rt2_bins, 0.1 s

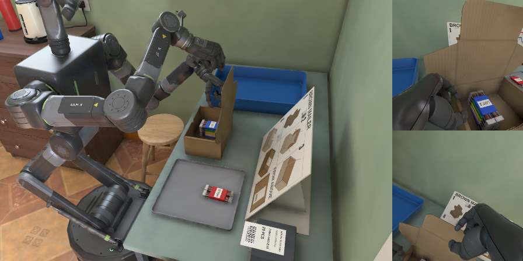R 530 133 1117, 21 25 -95, 98 2 22, 11, tips 15 29 124, 15 65 125, 6 44 74, -10 40 66, -21 39 60. L 496 246 887, 10 -67 -73, -99 0 -14, 15, tips 16 -26 124, 15 -68 125, 6 -44 74, -10 -40 66, -21 -39 60. Base. Camera 770 -780 1617, -26 73 -63, 95 30 -5

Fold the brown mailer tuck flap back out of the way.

0 140 128 128 128 128 128 227 128 128 128 128 128 128 128 128 128 128 128 128 128 128 128 128 128 128 128 128 128 205 128 128 128 128 128 128 128 128 128 128 128 128 128 128 128 128 128 128
